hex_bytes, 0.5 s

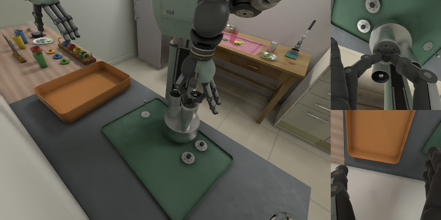R -385 223 598, 0 100 0, 93 0 -36, 126, tips 0 -75 145, 23 74 147, 0 74 147, -23 74 147. L 107 322 377, 1 100 -1, -93 1 36, 11, tips 0 16 144, 23 -84 143, 0 -12 145, -23 -88 141. Base. Camera 560, 5 71 70, 100 -7 0

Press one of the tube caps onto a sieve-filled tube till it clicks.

8077FE7FD8008008000008008008008008008008008008008008008007F77FF913800800800FFF800800800800800800800800800800800800800800800
